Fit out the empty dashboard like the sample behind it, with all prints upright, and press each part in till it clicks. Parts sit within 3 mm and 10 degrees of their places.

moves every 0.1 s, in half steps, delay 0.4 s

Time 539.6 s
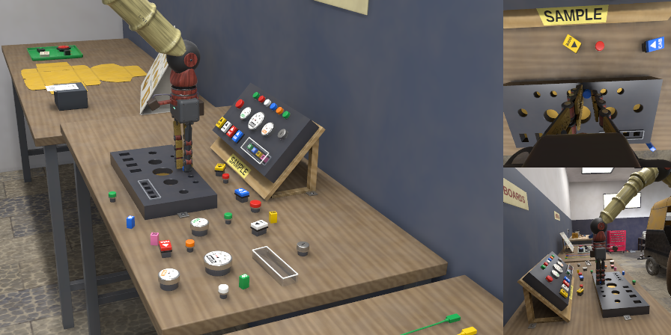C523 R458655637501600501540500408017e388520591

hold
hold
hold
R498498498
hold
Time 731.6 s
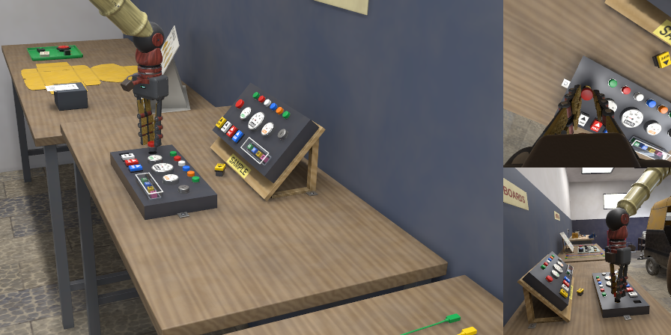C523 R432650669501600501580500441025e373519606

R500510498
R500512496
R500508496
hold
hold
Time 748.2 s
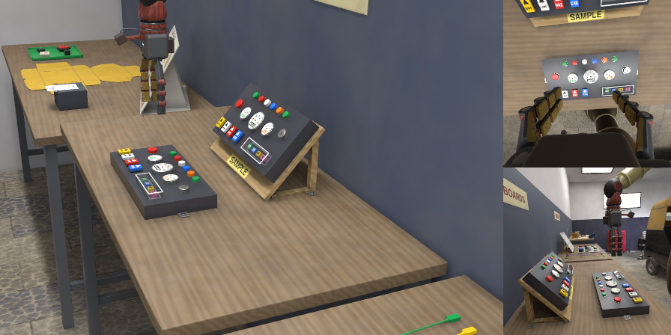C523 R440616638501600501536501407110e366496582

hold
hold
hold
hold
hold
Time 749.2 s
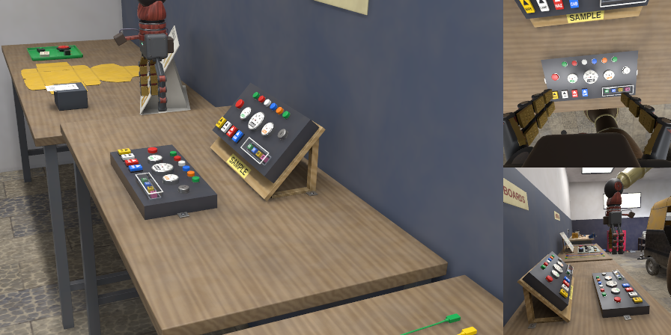C523 R440616638501600501535501406132e365496582

done
